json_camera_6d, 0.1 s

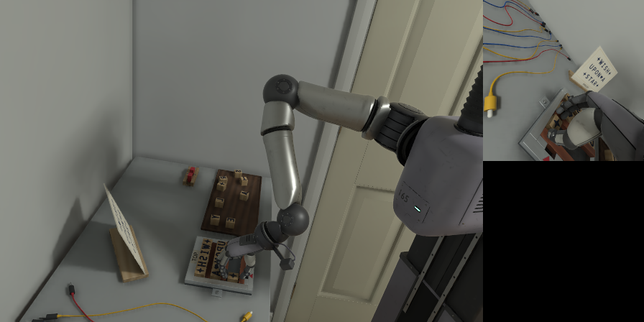R -17 264 893, -19 86 48, -98 -20 -3, 28, tips 12 19 104, 20 59 105, 5 59 105, -8 36 47. Base. Camera 1495, 14 -87 -48
{"arm": {"position": [-0.017, 0.264, 0.893], "rotation": [-0.069, 0.474, -0.878, -0.980, -0.198, -0.030], "gripper": 0.028, "thumb": [0.012, 0.019, 0.104], "index": [0.020, 0.059, 0.105], "middle": [0.005, 0.059, 0.105], "ring": [-0.008, 0.036, 0.047]}, "base": [0.000, 0.000, 0.000]}

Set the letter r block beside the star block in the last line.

{"arm": {"position": [-0.016, 0.249, 0.891], "rotation": [-0.056, 0.475, -0.878, -0.981, -0.191, -0.041], "gripper": 0.029, "thumb": [0.012, 0.018, 0.104], "index": [0.020, 0.060, 0.105], "middle": [0.005, 0.060, 0.105], "ring": [-0.008, 0.034, 0.051]}, "base": [0.000, 0.000, 0.000]}
